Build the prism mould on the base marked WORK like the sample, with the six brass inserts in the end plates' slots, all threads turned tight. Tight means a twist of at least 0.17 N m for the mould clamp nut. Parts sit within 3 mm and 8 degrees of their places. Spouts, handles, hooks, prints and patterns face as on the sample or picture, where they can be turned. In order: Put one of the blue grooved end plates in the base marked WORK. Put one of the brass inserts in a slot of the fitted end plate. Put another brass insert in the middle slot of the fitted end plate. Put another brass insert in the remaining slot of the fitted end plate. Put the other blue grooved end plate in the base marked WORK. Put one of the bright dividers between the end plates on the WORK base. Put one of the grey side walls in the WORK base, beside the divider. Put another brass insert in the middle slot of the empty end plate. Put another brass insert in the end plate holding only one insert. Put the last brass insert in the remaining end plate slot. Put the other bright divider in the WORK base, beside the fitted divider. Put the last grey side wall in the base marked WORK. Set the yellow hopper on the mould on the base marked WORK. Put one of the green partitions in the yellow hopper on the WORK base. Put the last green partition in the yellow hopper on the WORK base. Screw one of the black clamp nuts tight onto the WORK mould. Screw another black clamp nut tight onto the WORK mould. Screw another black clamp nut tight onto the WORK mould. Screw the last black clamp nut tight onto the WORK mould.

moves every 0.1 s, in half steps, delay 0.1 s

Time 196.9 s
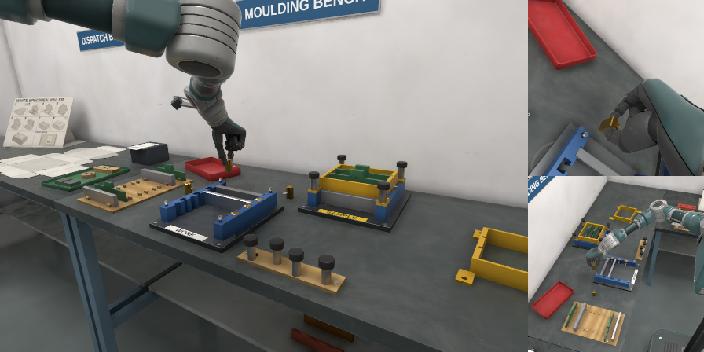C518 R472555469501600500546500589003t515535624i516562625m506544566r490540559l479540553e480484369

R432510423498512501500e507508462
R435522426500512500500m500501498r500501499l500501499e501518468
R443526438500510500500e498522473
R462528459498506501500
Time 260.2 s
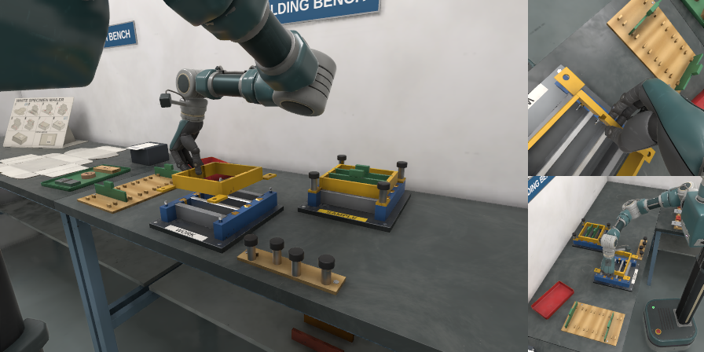C518 R455558448537591481418542540005t516536624i521557625m504556625r488551621l472553609e518502396

R497520497501494497500
R499518498
R497512499499496498500
R497504499
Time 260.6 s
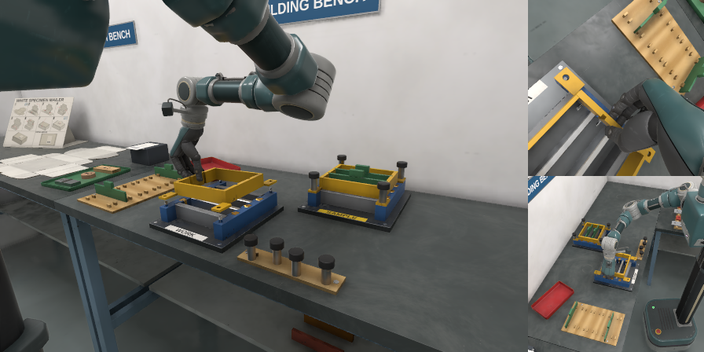C518 R455562448538591483417541538005t516536624i521557625m504556625r488551621l472553609e518503395

hold
hold
hold
hold
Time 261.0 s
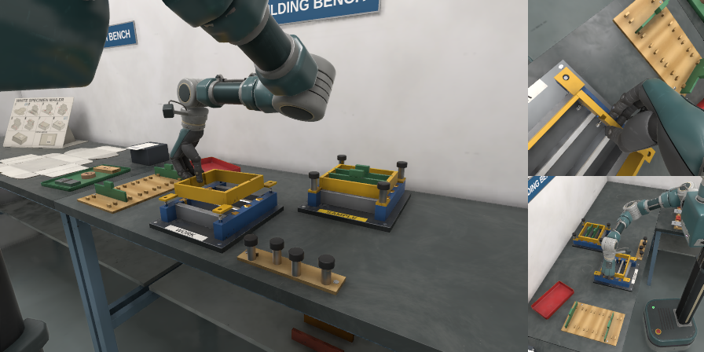C518 R455563448538591483417541537005t516536624i521557625m504556625r488551621l472553609e518504395

R497498497501500497500
R497502497
R497506497t500535482m501488493
R497508499
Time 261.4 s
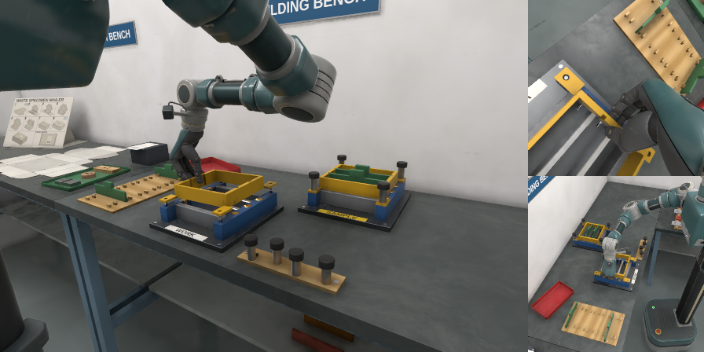C518 R455563447538591484417541538005t516536624i521557625m504556625r488551621l472553609e518504394

R496508499
R497508499
R497508499500500500500
R499508498503500503500
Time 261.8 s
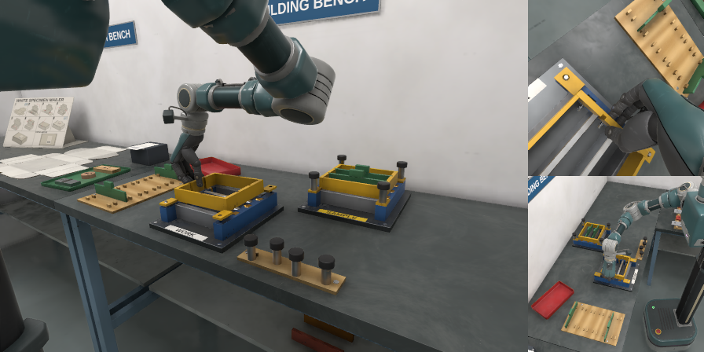C518 R455566447537591484417540538005t516536624i521557625m503556625r488551621l472553609e518505394

R501504497503500503500
hold
hold
Rt500534484i499478490m501489495
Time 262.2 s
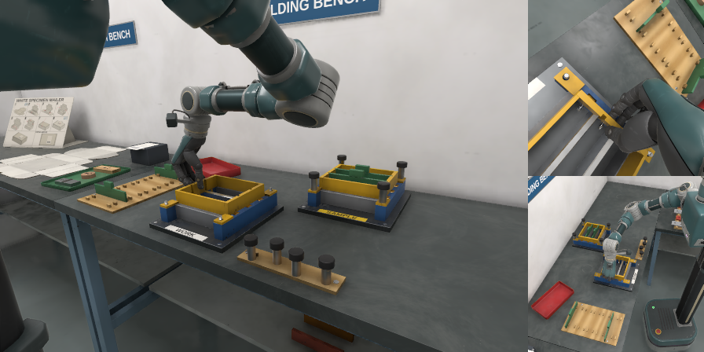C518 R455567447535593486416537539005t515536624i521557625m503555625r488551621l472553609e519506392

R497502499500500500500t499517494i500489496m501495498r500498499
Rt500500499i501500500m500501500r500501500
R497502499t500499500i501501500l500501500
Rt500499500i500502500m500502500r500502500l500502500
Rt500499500i500503500m500503500r500503500l500503500
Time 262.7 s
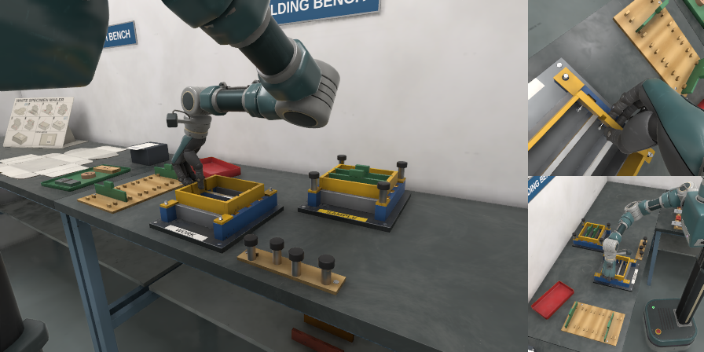C518 R455567447534593487415537539008t516534624i521558625m503556625r488552621l472554609e519506392

R499496498t500498499i500504500m500504500r500504500l500504500
R497478499t500492499i500509500m500510500r500512500l500511500
R497458499t499493500i500507500r500510500l500510500
R495436497500506500500i500504500r500510500l500508500
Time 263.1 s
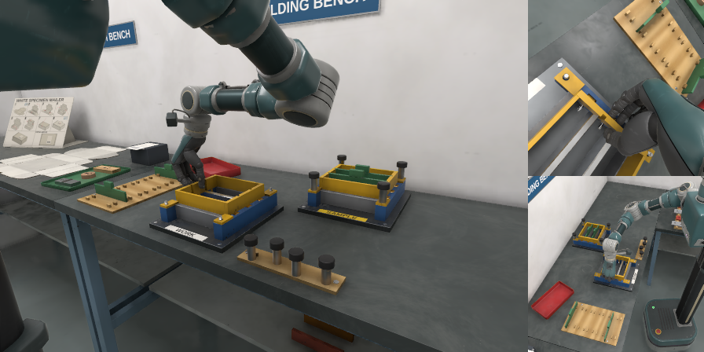C518 R455566447534593486416537539016t516531623i521563625m503561625r488557621l472559609e519506392

R492428496500514500500r500506500l501506500
R488444495500526500500
R486472494500532500500
R488490495500524500500
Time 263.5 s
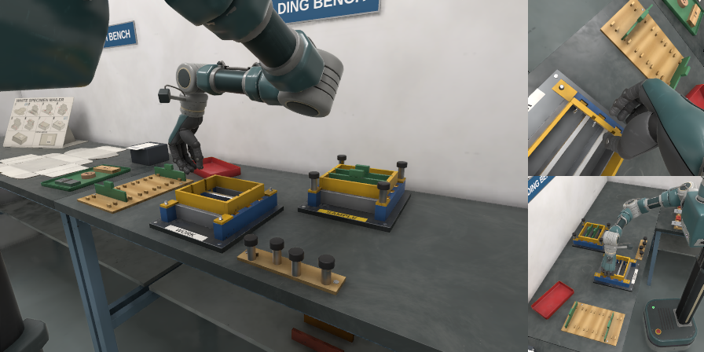C518 R453552447532593482421537550027t515525624i521567625m503567625r488568621l473570609e521502394

hold
hold
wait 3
R497502497
hold
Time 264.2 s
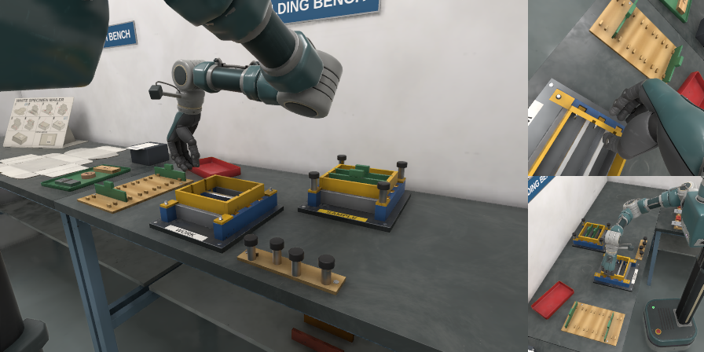C518 R452552447531593480425537555027t515525624i521567625m503567625r488568621l473570609e521502394

hold
hold
B500502499
B500509496
B500518491
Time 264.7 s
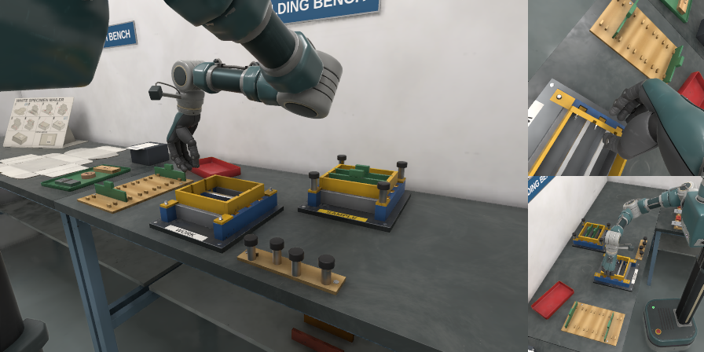C518 R452552446531593480425537555027t515525624i521567625m503567625r488568621l473570609e520502394

B501528487
B501536483
B501544479
B501551476
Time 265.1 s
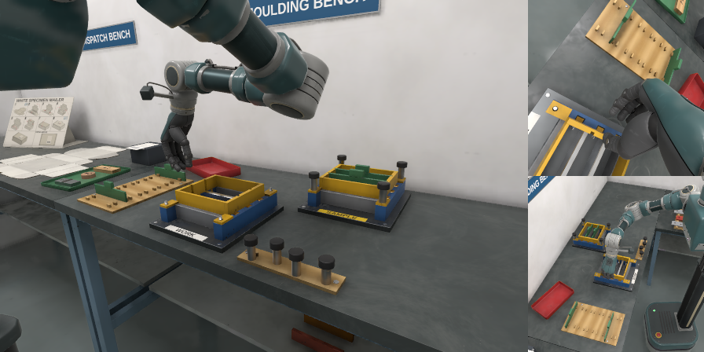C518 R446552448530593479427537558027t515525624i521567625m503567625r488568621l473570609e512502394

R499498498 B502557473
Re505492503 B502562471
B502565468
B503568467
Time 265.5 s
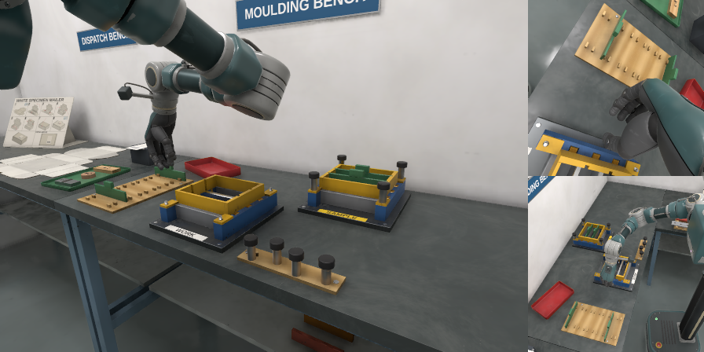C518 R433552453528593477432537563027t515525624i521567625m503567625r488568621l473570609e495502394

B503569467
B503568468
B502566468
B502564469
